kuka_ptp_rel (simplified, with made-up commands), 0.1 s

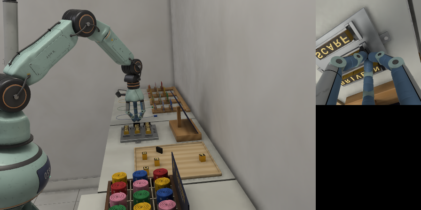R joints -44 44 84 -8 46 19, 399 404 863, 0 1 -100, 86 50 0, 3, tips 0 -11 148, 7 4 147, -8 5 147. Torso joints 268. Base. Camera 404 -1138 1326, 6 96 -25, 99 -8 -6

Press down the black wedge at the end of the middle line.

GRIP(0.7)
